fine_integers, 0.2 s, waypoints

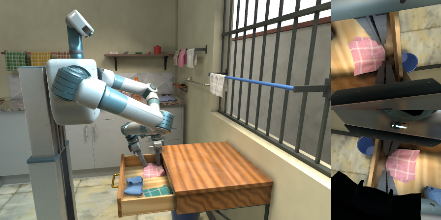R 366 141 733, 36 0 -93, 0 -100 0, 3. L 453 143 731, 6 0 -100, 0 100 0, 2. Base. Camera 303 -1086 1372, 15 96 -23, 99 -16 -1
36639,14085,73266,-30881,63,-5732,266,45273,14279,73085,-3,30865,63,186,0,0,0

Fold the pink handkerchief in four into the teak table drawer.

36620,14742,73679,-30955,150,-5643,1566,45256,14879,73477,-12,30865,66,1586,1,-36,-1
